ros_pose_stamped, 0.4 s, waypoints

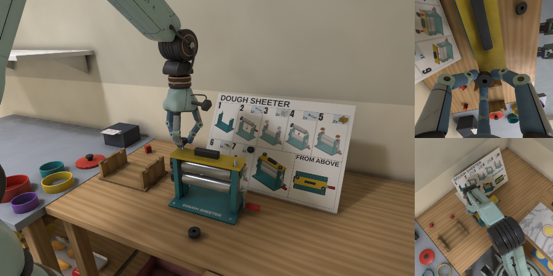R 412 -104 179, -2 1 -100, -70 71 2, 25, tips 0 -20 146, 19 11 146, -17 10 146. Base. Camera -133 -422 448, 84 37 -39, 40 -92 -2
pose: {position: {x: 0.4116, y: -0.1035, z: 0.1794}, orientation: {x: 0.378, y: -0.926, z: -0.007, w: 0.007}}
gripper: {position: 0.0248}
thumb: {thumb_x: 0.0000, thumb_y: -0.0196, thumb_z: 0.1461}
index: {index_x: 0.0185, index_y: 0.0114, index_z: 0.1457}
middle: {middle_x: -0.0173, middle_y: 0.0097, middle_z: 0.1462}
base: {forward: 0.0000, left: 0.0000, turn_left: 0.000}

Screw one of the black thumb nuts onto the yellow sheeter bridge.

pose: {position: {x: 0.4113, y: -0.1028, z: 0.1822}, orientation: {x: 0.378, y: -0.926, z: -0.008, w: 0.008}}
gripper: {position: 0.0102}
thumb: {thumb_x: 0.0000, thumb_y: -0.0109, thumb_z: 0.1427}
index: {index_x: 0.0072, index_y: 0.0059, index_z: 0.1409}
middle: {middle_x: -0.0070, middle_y: 0.0040, middle_z: 0.1412}
